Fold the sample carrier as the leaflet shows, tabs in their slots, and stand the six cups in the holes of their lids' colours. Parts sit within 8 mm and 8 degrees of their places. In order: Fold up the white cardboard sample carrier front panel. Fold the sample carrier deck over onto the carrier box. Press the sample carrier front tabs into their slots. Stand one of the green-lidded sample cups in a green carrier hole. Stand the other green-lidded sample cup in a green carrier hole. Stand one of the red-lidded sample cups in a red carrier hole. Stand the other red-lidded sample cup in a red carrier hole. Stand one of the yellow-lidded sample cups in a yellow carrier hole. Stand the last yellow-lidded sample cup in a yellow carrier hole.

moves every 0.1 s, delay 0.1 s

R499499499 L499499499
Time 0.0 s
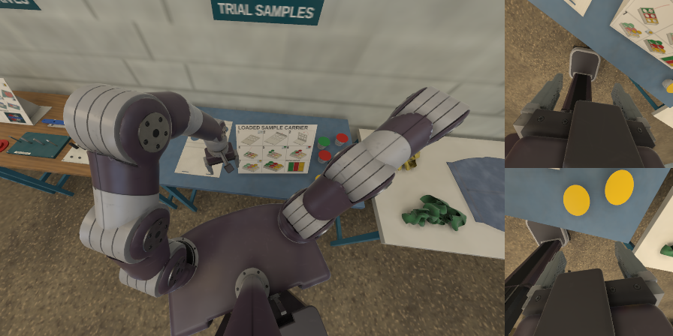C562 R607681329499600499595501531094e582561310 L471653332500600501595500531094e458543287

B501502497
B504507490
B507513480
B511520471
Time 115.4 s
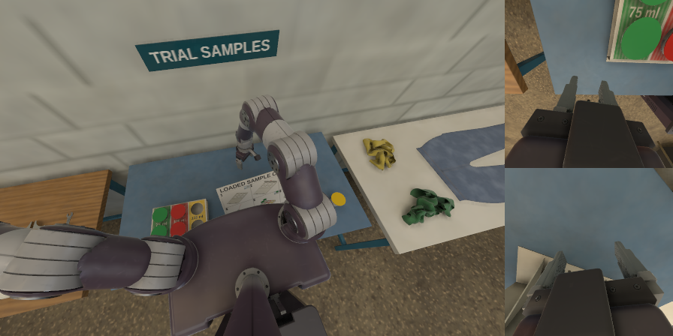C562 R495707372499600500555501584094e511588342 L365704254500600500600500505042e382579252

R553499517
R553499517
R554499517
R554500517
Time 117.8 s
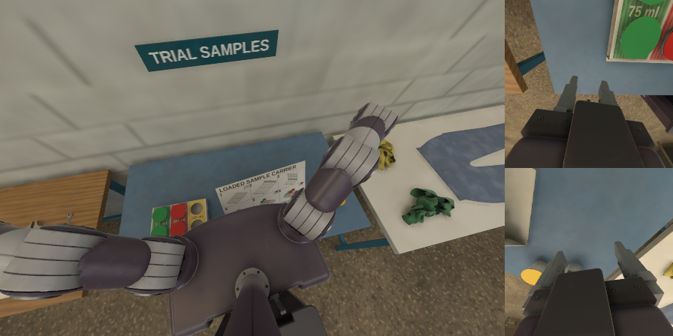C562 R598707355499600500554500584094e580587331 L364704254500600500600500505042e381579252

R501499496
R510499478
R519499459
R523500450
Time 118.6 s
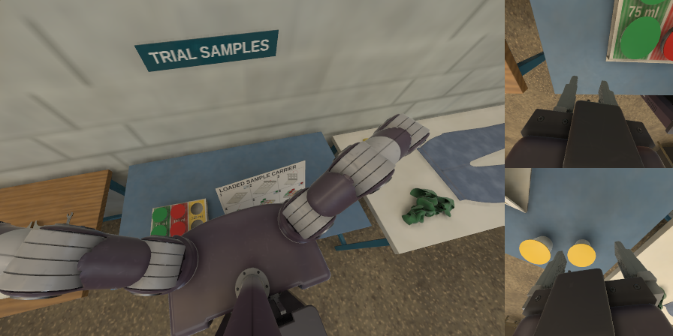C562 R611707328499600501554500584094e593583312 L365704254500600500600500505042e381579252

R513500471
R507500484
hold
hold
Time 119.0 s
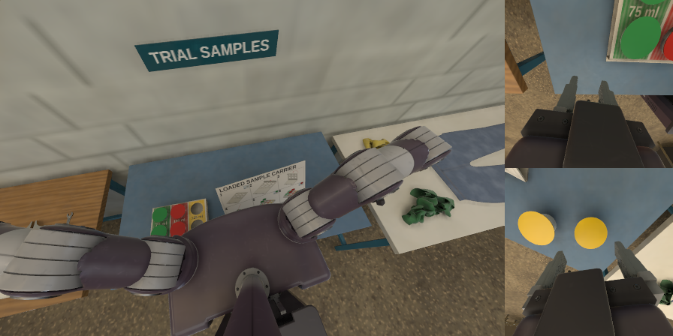C562 R616707318499600500554500584094e596583307 L365704254500600500600500505042e381579252

hold
hold
hold
R499500500
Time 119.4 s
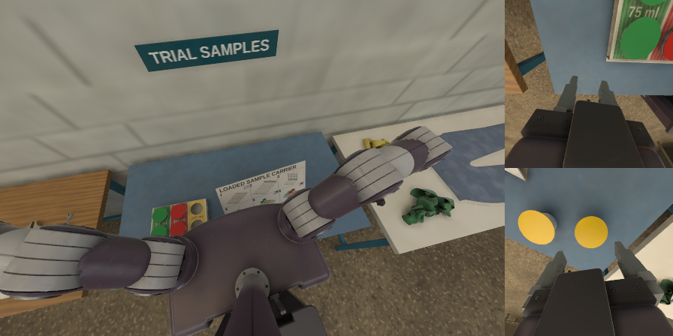C562 R616707317499600500555500584094e596583307 L365704254500600500600500505042e381579252

hold
hold
hold
R496510506
R494521512
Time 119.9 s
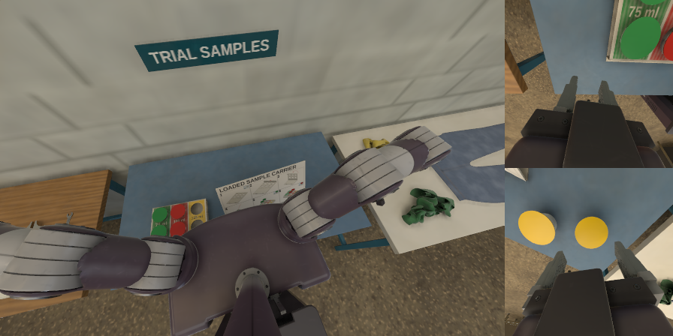C562 R615707318500600500555500584094e596585308 L365704254500600500600500505042e381579252

R495525511
R497525506
R499523502
R500519500
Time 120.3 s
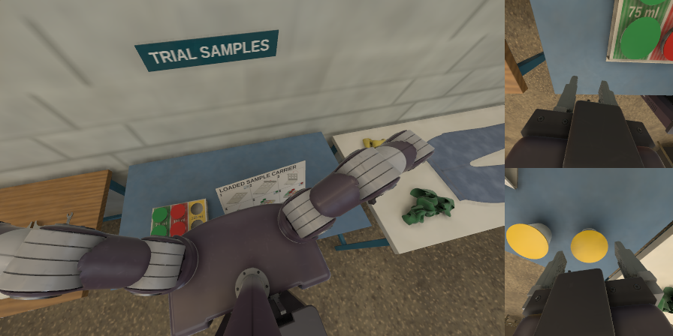C562 R613718321499600500555501584094e597595312 L365704254500600500600500505042e381579252

R500512500
R500506500
hold
hold
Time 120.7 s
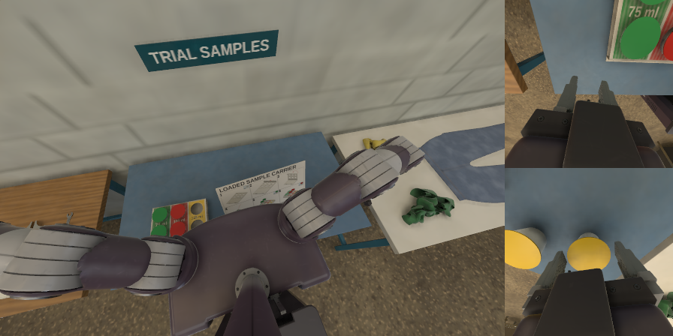C562 R613723322499600500555500584094e598599312 L365704254500600500600500505042e381579252

R499499499500500499477
hold
hold
R500499500500500500494
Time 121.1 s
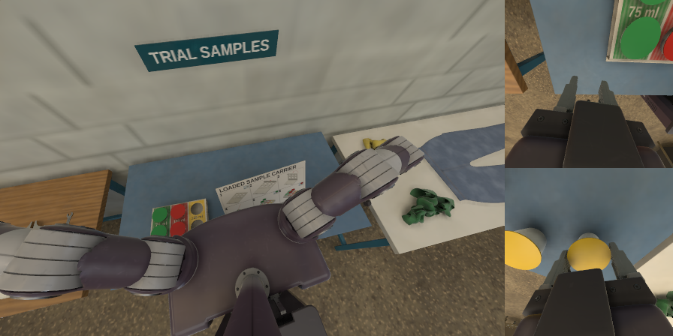C562 R613723322500600500555500584074e597598312 L365704254500600500600500505042e381579252

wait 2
R500487500
R500473501
R497462505
R493458512
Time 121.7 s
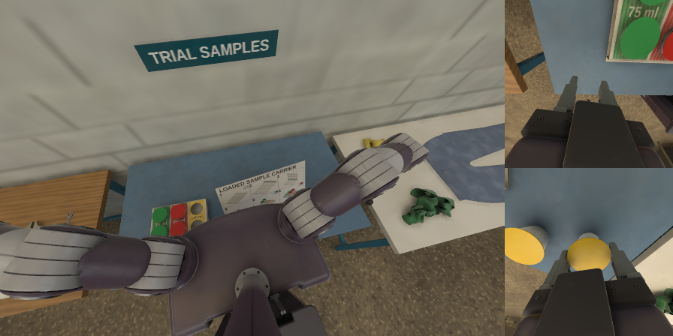C562 R613716322501600500555500584074e595589312 L364704254499600500600501505042e380579252

R487467527
R481481541500500501500
R478492549
R477498551
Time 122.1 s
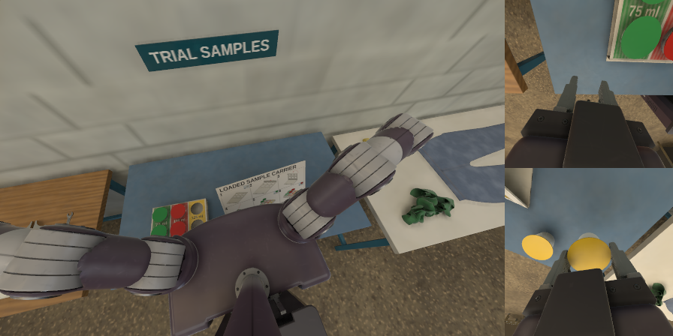C562 R607704335501600500555500584074e586582321 L365704254500600500600500505042e381579252

R477500551
R477499550
R476499550
R476499549
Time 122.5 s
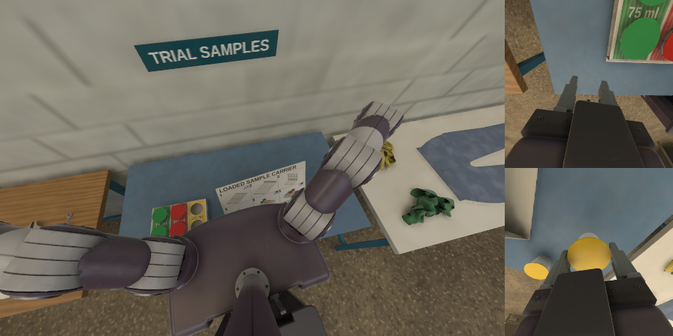C562 R598704354501600499555500584074e579584330 L365704254500600500600500505042e381579252

R477499549
R477499549
R476499549
R473499548
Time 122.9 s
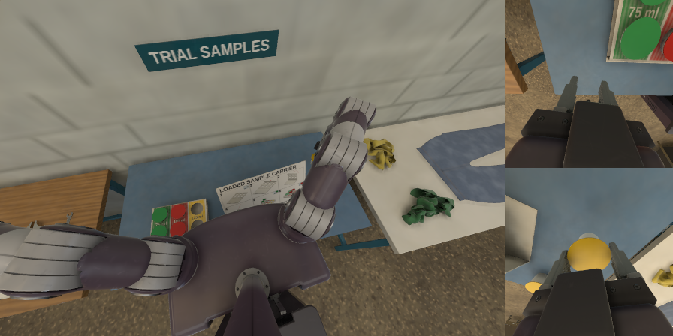C562 R587704378501600499555501584074e567591342 L365704254500600500600500505042e381579252

R467499542
R460499533
R453499520501500501500
R448499507
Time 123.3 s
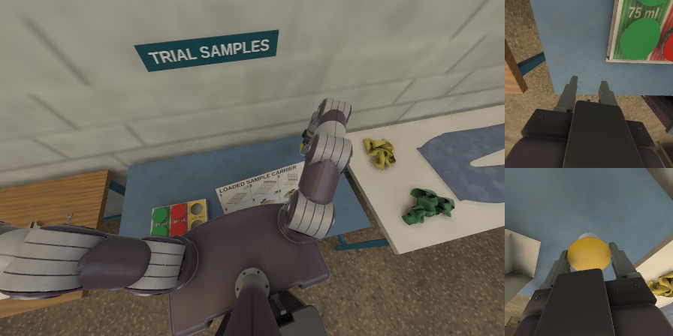C562 R571704394501600499555500584074e556596348 L365704253500600500600500505042e381579251

R446498495
R447499487
R448499483
R449499481
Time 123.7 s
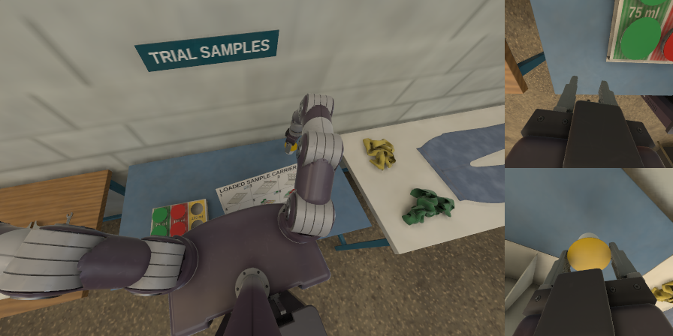C562 R549704392501600500555500584074e543591349 L365704253500600500600500505042e381579251

R448499480
R448500480
R449500480
R449499481500500501500
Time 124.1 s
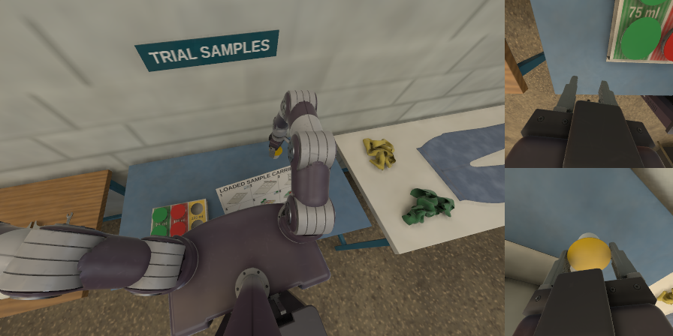C562 R529704384501600500555499584074e532588347 L365704253500600500600500505042e381579252

R449499481
R449499480
R449499481
R449500481
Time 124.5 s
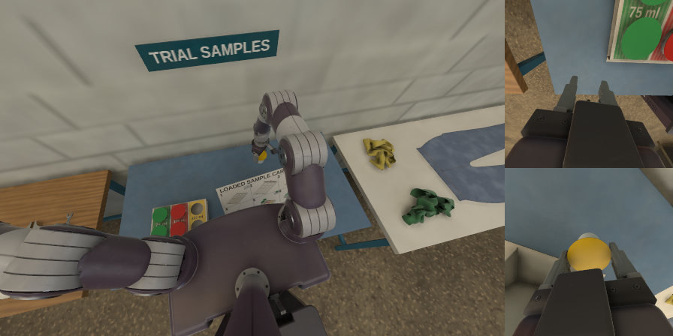C562 R507704376501600500555499584074e517586343 L365704253500600500600500505042e381579252

R449500480
R449499480
R449499481
R449499481
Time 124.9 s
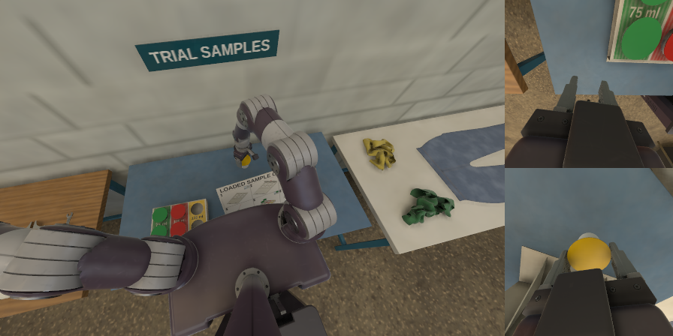C562 R482704367501600500555499584074e499587335 L365704254500600500600500505042e382579252

R449499480
R449499481
R449499481
R450499481
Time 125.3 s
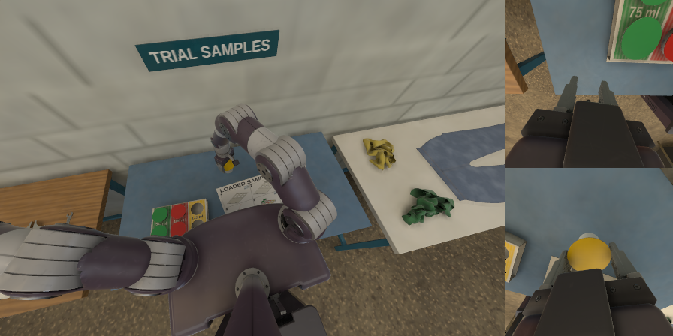C562 R460704359501600500555499584074e486590328 L365704254500600500600500505042e382579252

R449499481
R449499480
R450499477
R453499474
